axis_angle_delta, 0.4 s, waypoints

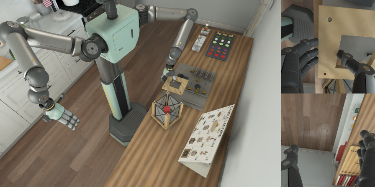R 201 -593 424, 1 0 -100, 91 41 1, 126, tips 0 -75 145, 23 74 147, 0 74 147, -23 74 147. L 360 199 112, 0 0 -100, 98 18 0, 36, tips 0 27 144, 23 -26 147, 0 -26 146, -23 -26 146. Base. Camera 810 -639 1188, -41 44 -80, 78 62 -6

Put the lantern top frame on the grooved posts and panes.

right position: 0.0 0.0 0.0; middle: 0.0 0.0 0.0; ring: 0.0 0.0 0.0
left position: 1.8 -2.8 10.3; rotation: 0.08 -0.08 -0.99 3.3; gripper: 2.1; thumb: 0.0 -2.9 -1.2; index: 0.0 1.9 -0.6; middle: 0.0 1.8 -0.6; ring: 0.0 1.9 -0.6
base: 0.0 0.0 0.0
